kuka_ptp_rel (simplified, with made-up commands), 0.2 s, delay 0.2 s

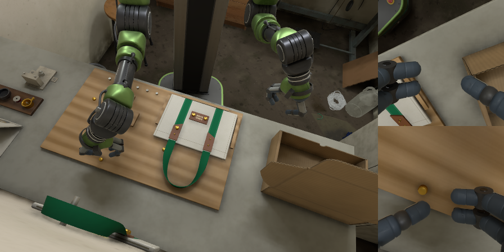R joints -1 27 67 -40 -84 -104, 655 -286 58, 2 -2 -100, -26 97 -2, 21, tips 0 -20 129, 12 18 130, -12 18 130. L joints 4 -3 122 -25 -88 -145, 468 295 141, 0 0 -100, 70 71 0, 41, tips 0 30 130, 12 -28 131, -12 -28 131. Torso joints 664. Base. Camera 913 -41 800, -46 3 -89, -6 100 7

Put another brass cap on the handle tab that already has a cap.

R: PTP_REL {A1 0.28, A2 0.52, A3 -1.37, A4 0.19, A5 0.64, A6 0.16}
R: GRIP(20.9)
L: GRIP(41.3)
